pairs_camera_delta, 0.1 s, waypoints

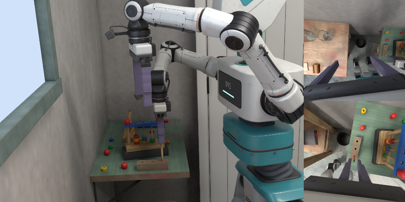R 38 157 1649, 6 96 29, -4 -28 96, 24. L -27 -14 1233, 6 96 28, -21 -27 94, 128. Base. Camera 750, -6 -96 -28

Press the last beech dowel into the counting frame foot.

R: position x=+1 y=+27 z=+6 rotation rx=-0.1 ry=+0.6 rz=+0.2 | L: position x=+0 y=+0 z=+0 | base forward=+0 left=+0 turn_left=+0.0
